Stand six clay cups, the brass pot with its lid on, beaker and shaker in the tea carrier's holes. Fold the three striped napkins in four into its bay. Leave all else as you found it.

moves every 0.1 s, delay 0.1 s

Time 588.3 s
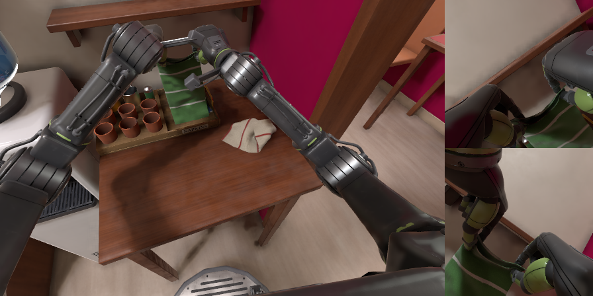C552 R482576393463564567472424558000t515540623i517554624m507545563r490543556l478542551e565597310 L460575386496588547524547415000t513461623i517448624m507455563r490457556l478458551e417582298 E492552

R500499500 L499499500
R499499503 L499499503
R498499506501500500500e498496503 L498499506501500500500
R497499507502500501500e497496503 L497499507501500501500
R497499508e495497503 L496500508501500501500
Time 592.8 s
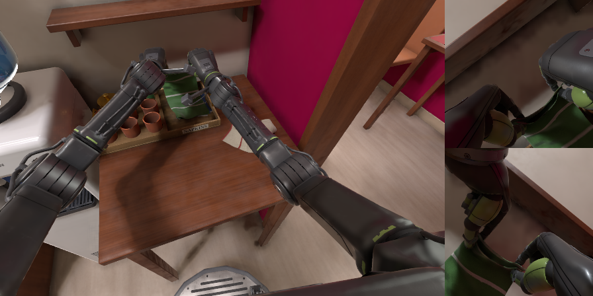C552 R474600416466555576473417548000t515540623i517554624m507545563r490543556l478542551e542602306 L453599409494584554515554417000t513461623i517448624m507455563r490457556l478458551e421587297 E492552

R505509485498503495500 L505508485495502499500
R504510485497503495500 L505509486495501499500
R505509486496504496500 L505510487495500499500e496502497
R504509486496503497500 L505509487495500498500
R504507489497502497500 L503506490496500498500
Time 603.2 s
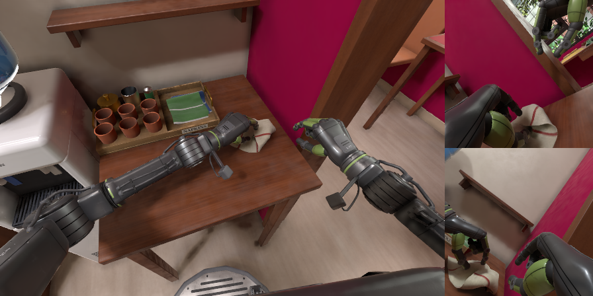C552 R550604343464564568470423557010t515529624i515564625m506544574r490540566l478539559e619595236 L523622362554571545446571454014t515474624i515433625m507456574r490460566l479461560e421604286 E492552

hold
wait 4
L498498500
hold
R498499500
hold
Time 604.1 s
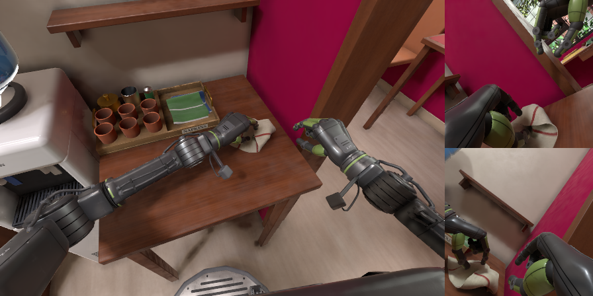C552 R550604343464564568470423557010t515529624i515564625m506544574r490540566l478539559e619595236 L523621362554571545446571454014t515474624i515433625m507456574r490460566l479461560e421604286 E492552

hold
L500500500i500499500
L501502501501501499500t501502500i500498500
L503503502502502498500
L503504503502502498500t500502500i500498500
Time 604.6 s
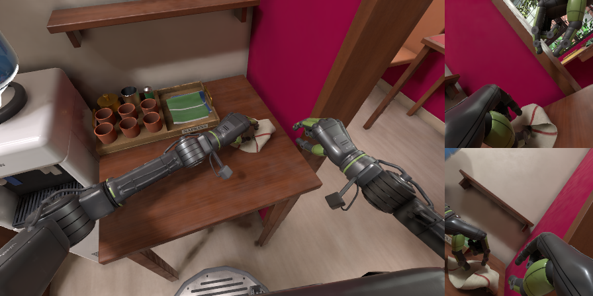C552 R550604343464564568470423557010t515529624i515564625m506544574r490540566l478539559e619595236 L524622363556569545446572456016t515475624i515431625m507456574r490460566l479461560e422604287 E492552

L504503503502502498500
L504503503502501498500
L505501504502501498500
L505500504502500498500
L504500504502500498500
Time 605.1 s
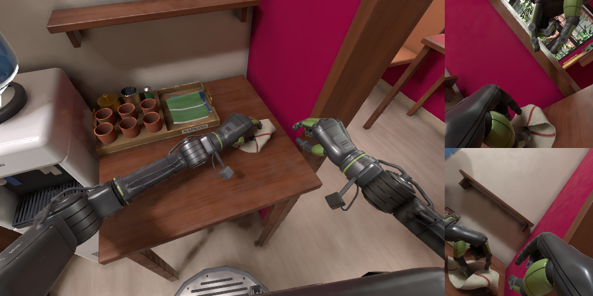C552 R550604343464564568470423557010t515529624i515564625m506544574r490540566l478539559e619595236 L527624365559566546448575460018t515476624i515430625m507456574r490460566l479461560e426604288 E492552

L505500503502500498500
L505499503502500498500
L505498503501500498500
L504496503502500497500
L502495502502500497500t500499500i500502500
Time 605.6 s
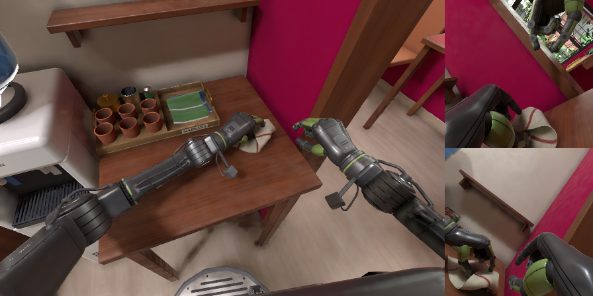C552 R550604343464564568470423557010t515529624i515564625m506544574r490540566l478539559e619595236 L530623368562562548451579462018t515476624i515430625m507456574r490460566l479461560e430606288 E492552

L500494501502500497500t500495499i500506499m500501499r500500499l500500499
L500493501503500496500t500500501i500501500m499500500r500500501l500501500
L500494500503499497500t500500501r500500501
L500496500502499498500m500500501
Ll501500500
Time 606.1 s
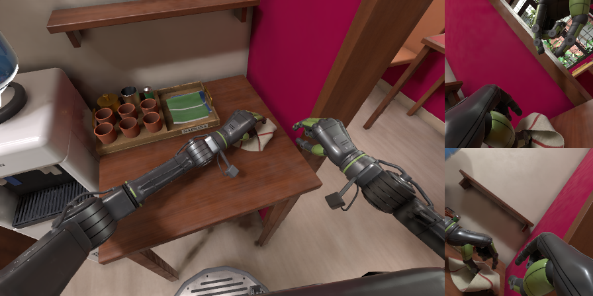C552 R550604343464564568470423557010t515529624i515564625m506544574r490540566l478539559e619595236 L530621368565557551455582465016t515475625i515432625m506456574r490460567l478461560e432608286 E492552

hold
L499498499r500500499
hold
hold
L499498500501500499500
L499497500501500498500i500501500
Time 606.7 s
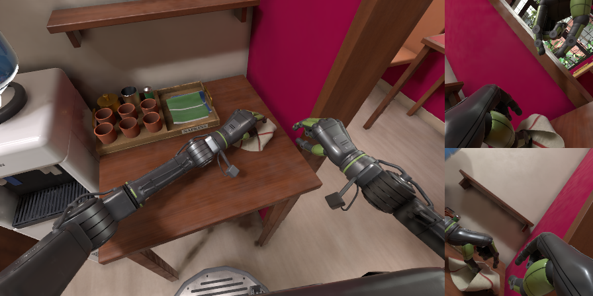C552 R550604343464564568470423557010t515529624i515564625m506544574r490540566l478539559e619595236 L530620369565556551456583466016t515475625i515432625m507456574r490460566l479461559e432608286 E492552

L499495500502501497500
L500494501502501496500t500499500
L500494502503500496500
L500494502503500497500t500497500i500501500
L501494502503500497500t500498500
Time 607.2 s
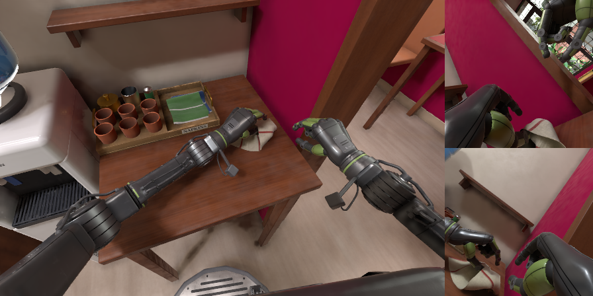C552 R550604343464564568470423557010t515529624i515564625m506544574r490540566l478539559e619595236 L531618370569550553461587470014t515473625i516433626m507457574r490460566l479461559e433608286 E492552

L501494503503500496500t500498500
L501496504502500497500i500502500
L501496504502500498500t500498500i500501500
L501496503501500498500t500499500i500502500
L501497502
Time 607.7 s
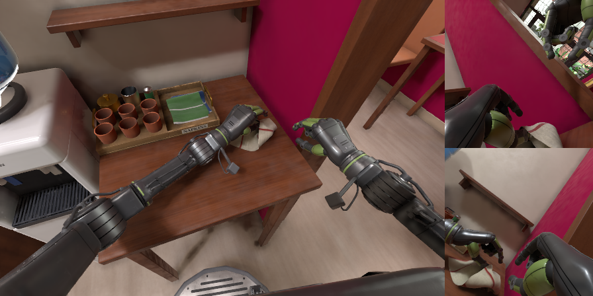C552 R550604343464564568470423557010t515529624i515564625m506544574r490540566l478539559e619595236 L532616372571544555465590473010t515471625i516435626m507457574r490460566l479461559e437608287 E492552

hold
hold
hold
L500499499499500502500
L500499500498500504500
L501498501496501507500
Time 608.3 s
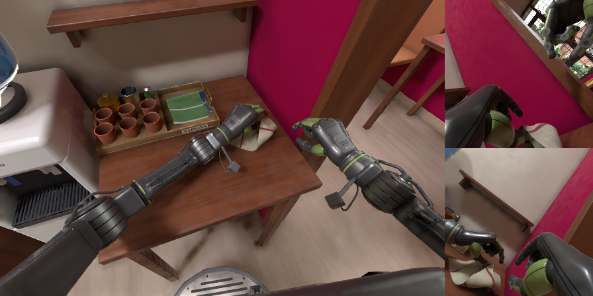C552 R550604343464564568470423557010t515529624i515564625m506544574r490540566l478539559e619595236 L532616372570547554463588471010t515471625i516435626m507457574r490460566l479461559e436607288 E492552

L501498501493501509500
L502498500492501510500
L501500501492502511500
L502499501492502511500
L501499501493501511500i500501500
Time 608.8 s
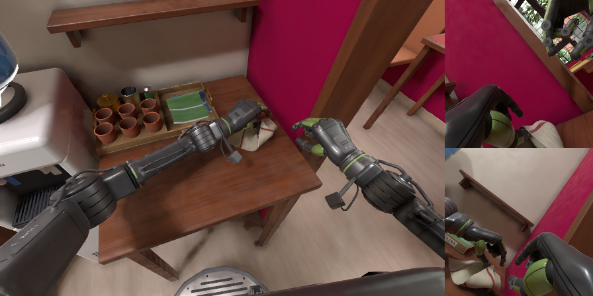C552 R550604343464564568470423557010t515529624i515564625m506544574r490540566l478539559e619595236 L533617373561566544446575461010t515471625i516435626m507457574r490460566l479461559e432595297 E492552

L502499501493502510500
L502498501492502510500
L502499500492502511500
L502500500493502511500t500499500
L502500500493501511500
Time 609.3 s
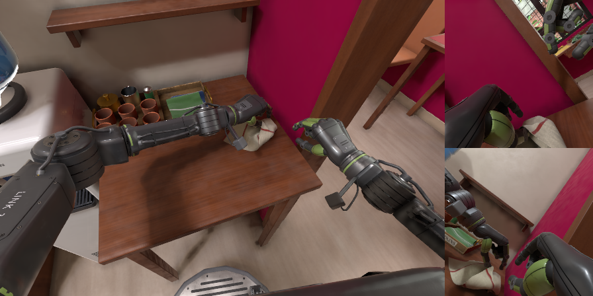C552 R550604343464564568470423557010t515529624i515564625m506544574r490540566l478539559e619595236 L534618373547582533432557454009t515471625i516436626m507457574r490460566l479461559e434572307 E492552

L502500500492501511500
L502500500492502511500
L502500500493502511500i500501500
L501501501493501511500e549455495
L500500501494501511500
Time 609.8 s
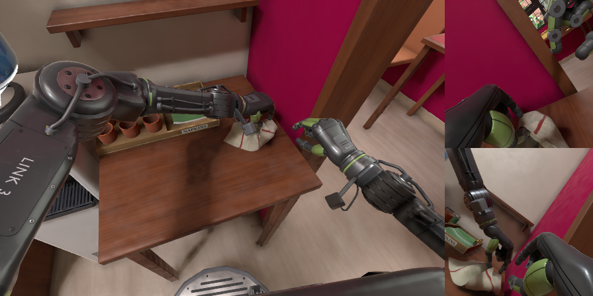C552 R550604343464564568470423557010t515529624i515564625m506544574r490540566l478539559e619595236 L535620374530593519422536449008t515470625i516437626m507457574r490460566l479461559e453545309 E492552

L500499500495501509500e533484493
L500500499496501506500i499500500e516497496
R499498499 L498501499
L498500499499500501500
hold
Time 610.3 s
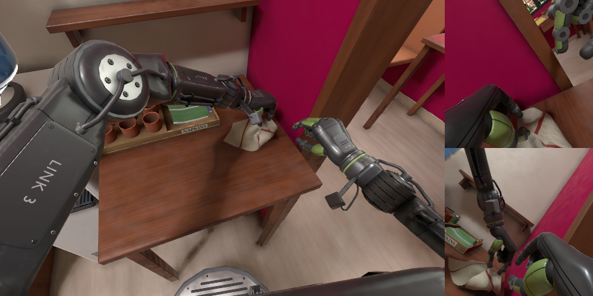C552 R550603343464564568470423557010t515529624i515564625m506544574r490540566l478539559e619595236 L534620374521597513418525449008t515470625i515437626m507457574r490460566l479461559e462541307 E492552

hold
Lt499499500i500501500
R499499499 L499500499500500501500t499497499i500502499
L499502499499500501500t500493498i501507498m500500499
L499502498499500502500t500496500i500504500m499500500
L498502498499500502500t502488497i502511497m500500499r500500499l500499499
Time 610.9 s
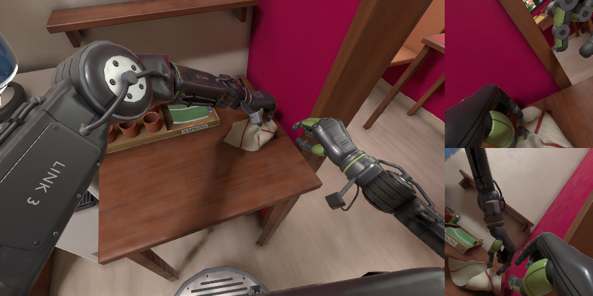C552 R550604343464564568470423557010t515529624i515564625m506544574r490540566l478539559e619595236 L534621374520597512418523448002t515465624i516441624m507457574r490460566l479461559e463541307 E492552

L497501498499500501500t500499501i500501501m500500501r500500501l500499500
Lt501488496i502511496m500500499r500500499l500500499
L498499498t502476489i504523489m500500497r500500497l500500498
Lt503473486i505526486
L499499498500500501500t502480491i503519491m500500497r500500497l501499497
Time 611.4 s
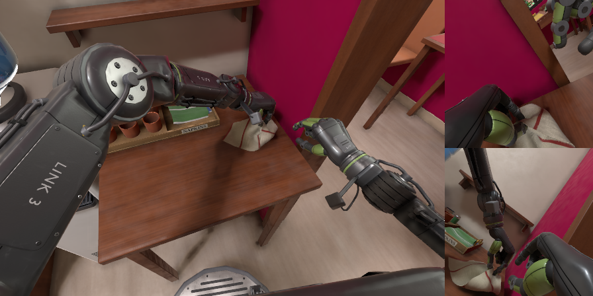C552 R550604343464564568470423557010t515529624i515564625m506544574r490540566l478539559e619595236 L534622373518598511417521448000t516460623i517446624m506456572r490460564l479461558e463541307 E492552

Lt501486494i502514494m500500497r500500497
L499499499500500500500t500490496i501510496m500500497l501499498
Lt500493498i500507498m500500497r500500497l500500498
Lt500491497i501509497m500500497l500500498
Lt500490497i501510497m500500497r500499497l500500498
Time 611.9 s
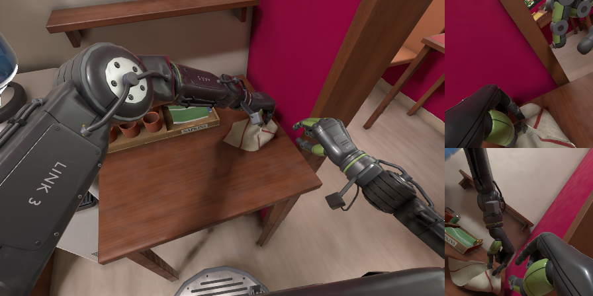C552 R550604343464564568470423557010t515529624i515564625m506544574r490540566l478539559e619595236 L533622373517598511417521448000t516461623i517446625m506456567r490460560l479460554e463541307 E492552

Li501510496m500500497l500499498
Lt501489496r500499498
Lt501488496i502510496m500499498r500499498l500499499
Ll500499499
Lr499499499
L499497498r499498499
L498495497501500499500e493499502
L496491496503500498500e483497503
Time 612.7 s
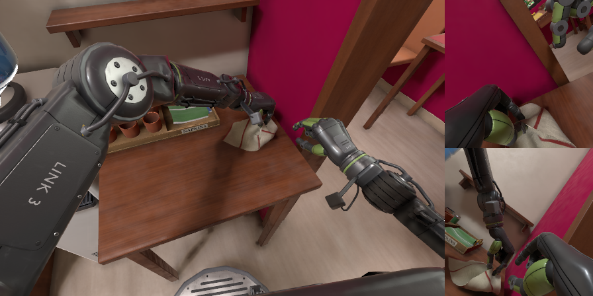C552 R550604343464564568470423557010t515529624i515564625m506544574r490540566l478539559e619595236 L533621373517598511417521448000t516461624i517446625m506455563r490457556l478458551e462541308 E492552

L494487495504500497500e479494503
L493484493505500496500e479490502
L493481493506500496500e476490501
L492480492506500496500
L492478492506500496500
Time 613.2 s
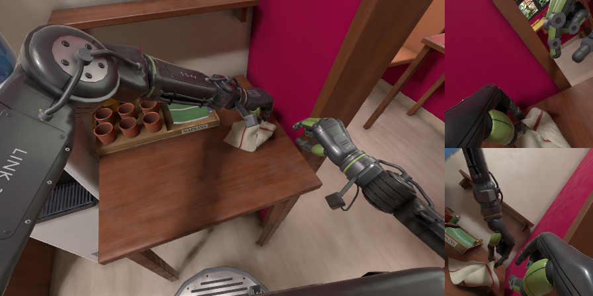C552 R550604343464564568470423557010t515529624i515564625m506544574r490540566l478539559e619595236 L530613370524595521419531451000t516461624i517446625m506455563r490457556l478458551e448537309 E492552

L491475492506501496500
L491473492507501496500
L490471492507500497500
L490469491507499497500
L490467491507500497500
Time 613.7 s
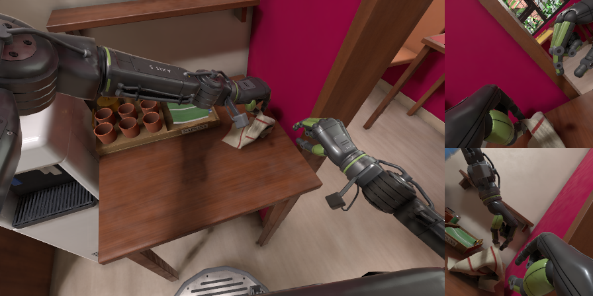C552 R550604343464564568470423557010t515529624i515564625m506544574r490540566l478539559e619595236 L527600367529590531421541455000t516461624i517446625m506455563r490457556l478458551e433532307 E492552

L489467492507500497500
L489467493507500497500e481487492
L489467492507499497500e482487491
L489467492506499497500e483486490
L488468493506499497500
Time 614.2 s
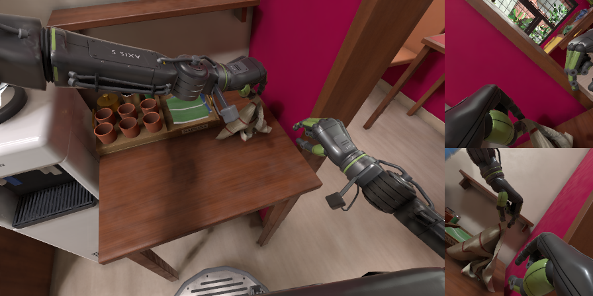C552 R550604343464564568470423557010t515529624i515564625m506544574r490540566l478539559e619595236 L522582364534583543424551460000t516460624i517446625m506455563r490457556l478458551e422525302 E492552

L488467493506499498500
L488468493506499499500
L487468494507499499500
L487468494507499498500
L486468494506499498500
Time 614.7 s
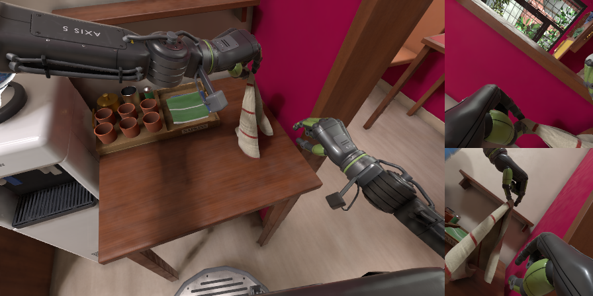C552 R550603343464564568470423557010t515529624i515564625m506544574r490540566l478539559e619595236 L515565361536577554426558466000t516460624i517446625m506455563r490457556l478458551e414518296 E492552

L486469494505498499500
L485470495505498500500e492481484
L484472496505497500500e492481483
L482475498505497501500e492483483
L480476499505496501500
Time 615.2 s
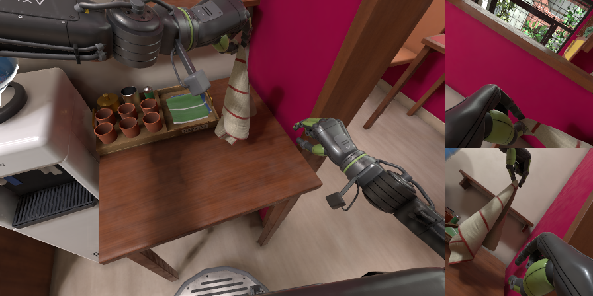C552 R550603343464564568470423557010t515529624i515564625m506544574r490540566l478539559e619595236 L508549359534570562429563469000t516460624i517446625m506455563r490457556l478458551e408509287 E492552

L479477499504496501500
L480478499504496502500
L481479499504496502500
L483482499503497501500
L487486499502497501500
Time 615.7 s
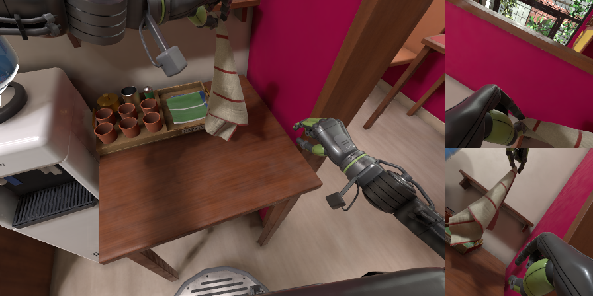C552 R550603343464564568470423557010t515529624i515564625m506544574r490540566l478539559e620595236 L497538360527566570429563468000t516460624i517446625m506455563r490457556l478458551e404503278 E492552

L491491500502498501500
L495495500
hold
hold
hold
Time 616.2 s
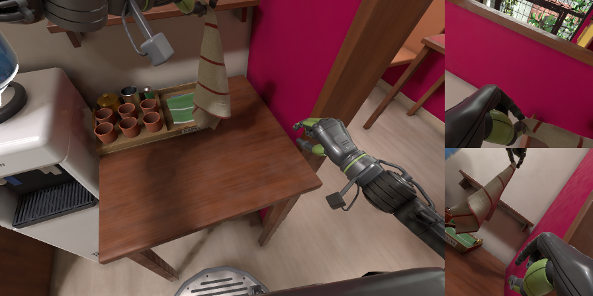C552 R550604343464564568470423557010t515529624i515564625m506544574r490540566l478539559e620595236 L494535360525565572429563468000t516460624i517446625m506455563r490457556l478458551e403501276 E492552

hold
hold
hold
hold
hold
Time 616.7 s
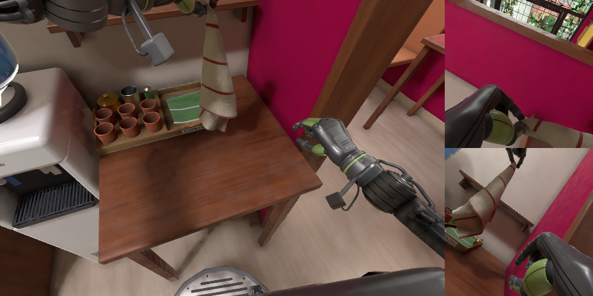C552 R550603343464564568470423557010t515529624i515564625m506544574r490540566l478539559e620595236 L494535360525565572429563468000t516460624i517446625m506455563r490457556l478458551e403501276 E492552

hold
hold
hold
hold
hold
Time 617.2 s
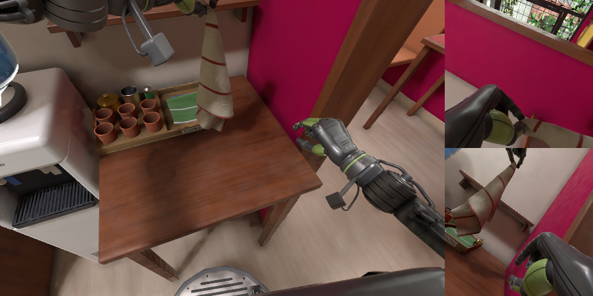C552 R550603343464564568470423557010t515529624i515564625m506544574r490540566l478539559e620595236 L494535360525565572429563468000t516460624i517446625m506455563r490457556l478458551e403501276 E492552

hold
hold
hold
hold
hold
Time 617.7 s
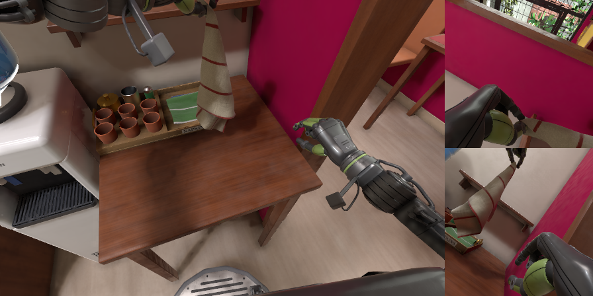C552 R550603343464564568470423557010t515529624i515564625m506544574r490540566l478539559e620595236 L494535360525565572429563468000t516460624i517446625m506455563r490457556l478458551e403501276 E492552

hold
hold
hold
hold
hold
